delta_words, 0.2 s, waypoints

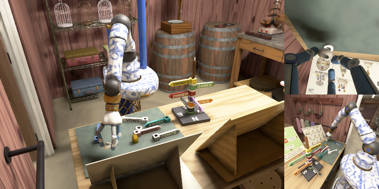R -160 646 730, -6 88 -47, 98 -3 -19, 43, tips 0 -42 147, 2 5 143, -36 20 147. Base. Camera 731, -2 48 88, 100 4 0

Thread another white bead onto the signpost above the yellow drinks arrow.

R right 18 up 51 away 14 tipaway 3 cw 16 tipright 10 close 4t500502500i500497499m500500500 B500500500
